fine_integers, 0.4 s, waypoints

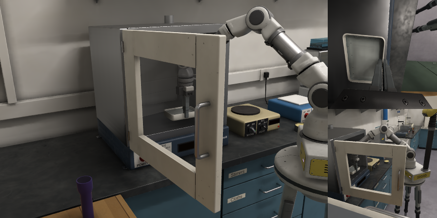R 550 -179 189, -1 0 -100, -67 75 1, 2. Camera 238 1098 624, 30 -91 -30, -95 -30 -3
55049,-17929,18890,11166,-29309,-55,249

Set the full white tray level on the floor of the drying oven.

59967,-19460,18678,11990,-29026,1,3
